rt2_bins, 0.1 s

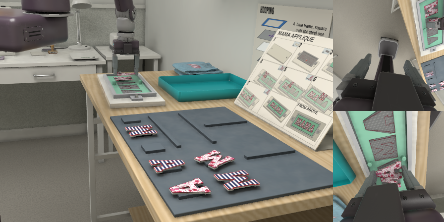R 509 -210 72, -1 0 -100, -56 83 1, 72. L 348 42 328, 0 0 -100, 0 -100 0, 94. Base. Camera -786 -782 386, 91 28 -32, 31 -95 3

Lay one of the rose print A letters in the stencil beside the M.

0 129 128 124 128 128 128 63 128 128 128 128 128 128 0 128 128 128
